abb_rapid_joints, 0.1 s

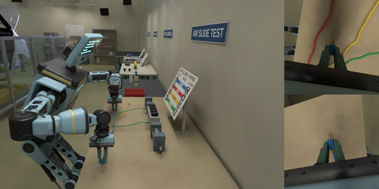R joints 93 90 -70 119 -103 91 -59, 380 -504 57, 2 -20 -98, -100 2 -2, 14. L joints 116 34 -94 123 -92 99 4, 387 151 57, -2 21 -98, 100 9 0, 14. Torso joints 402. Base. Camera 507 -1296 634, 6 95 -30, 100 -6 3
T_ROB_R: MoveAbsJ [92.6,90.1,-69.6,119.2,-102.7,91.2,-59.4], vmax, fine, tool0;
T_ROB_R: g_MoveTo 14.4;
T_ROB_L: MoveAbsJ [116.4,34.2,-93.6,123.5,-91.9,98.9,4.4], vmax, fine, tool0;
T_ROB_L: g_MoveTo 13.7;
Set_torso [402.0];
Set_base [0.0,0.0,0.0];

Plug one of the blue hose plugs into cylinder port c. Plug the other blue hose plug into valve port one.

T_ROB_R: MoveAbsJ [95.5,95.3,-66.0,124.0,-97.7,95.8,-60.5], vmax, fine, tool0;
T_ROB_R: g_MoveTo 0.5;
T_ROB_L: MoveAbsJ [123.0,34.6,-92.1,128.5,-83.8,99.9,8.8], vmax, fine, tool0;
T_ROB_L: g_MoveTo 0.5;
Set_torso [399.0];
Set_base [0.1,0.0,0.0];
